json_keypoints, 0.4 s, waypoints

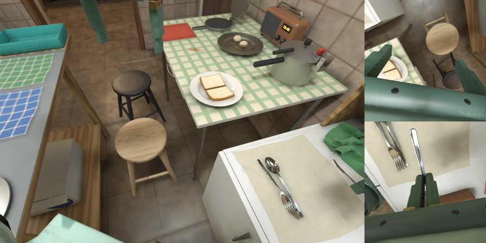R 426 -320 162, 1 -3 -100, 51 -86 3, 5. L 458 220 392, 0 0 -100, 0 100 0, 110. Base. Head 19 52. Camera 191 24 545, 59 20 -79, 32 -95 0
{"right": {"points": [425.2, -316.2, 282.0, 419.9, -309.2, 161.7, 432.3, -330.5, 162.5]}, "left": {"points": [458.2, 219.5, 511.8, 458.0, 284.6, 391.8, 458.2, 154.6, 391.7]}, "base": [0.0, 0.0, 0.000], "head": [0.324, 0.905]}

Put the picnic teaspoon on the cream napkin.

{"right": {"points": [440.3, -243.7, 204.9, 433.7, -233.6, 84.9, 445.7, -254.6, 84.9]}, "left": {"points": [458.1, 219.8, 511.7, 458.0, 284.8, 391.7, 458.1, 154.8, 391.7]}}
